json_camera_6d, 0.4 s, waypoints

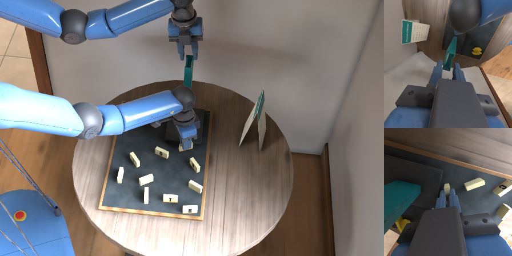R -20 49 1910, 3 60 80, 33 75 -58, 11. L -9 -216 1746, 8 62 78, -100 1 10, 28. Base. Camera 1577, 5 -63 -78
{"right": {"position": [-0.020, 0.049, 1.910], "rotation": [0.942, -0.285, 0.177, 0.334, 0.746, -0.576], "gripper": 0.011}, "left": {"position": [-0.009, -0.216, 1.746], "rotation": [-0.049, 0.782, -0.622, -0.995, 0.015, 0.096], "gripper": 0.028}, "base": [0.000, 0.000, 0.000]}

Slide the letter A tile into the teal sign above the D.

{"right": {"position": [0.006, -0.003, 1.811], "rotation": [0.999, 0.002, -0.046, -0.030, 0.779, -0.627], "gripper": 0.000}, "left": {"position": [-0.102, -0.219, 1.798], "rotation": [0.047, 0.785, -0.617, -0.960, 0.206, 0.189], "gripper": 0.028}, "base": [0.000, 0.000, 0.000]}
